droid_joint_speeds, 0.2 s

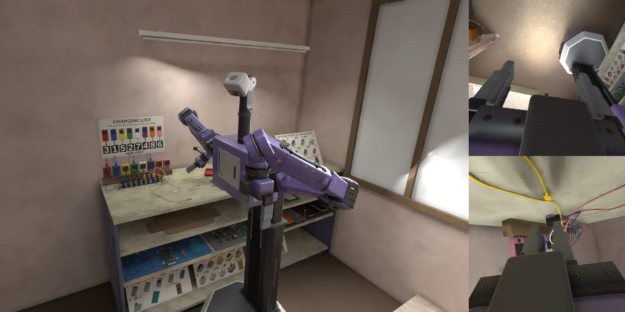R joints 154 58 -102 114 132 -99 53, 64 -646 74, 69 -33 -64, 43 90 0, 21. L joints 70 105 144 116 37 165 124, 308 463 349, 0 0 -100, 0 -100 0, 94. Torso joints 752. Base. Camera 736 1039 753, -50 -81 -30, -86 51 4

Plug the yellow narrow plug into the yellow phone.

[-0.02, 0.24, 0.35, -0.16, -0.01, 0.33, -0.33, 0.78, 0.02, 0.01, -0.03, -0.01, 0.01, -0.02, 0.00, 0.00, 0.000, 0.000, 0.000, 0.00]
